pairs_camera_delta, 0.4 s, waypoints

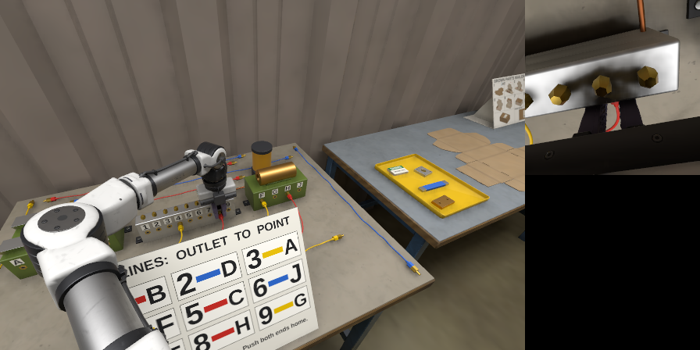R -140 126 784, 0 80 60, 92 -23 31, 15. Base. Camera 630, 0 -79 -61

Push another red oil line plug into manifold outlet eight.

position x=+0 y=+0 z=+0 rotation rx=-0.2 ry=+0.0 rz=-0.1 grip=+15
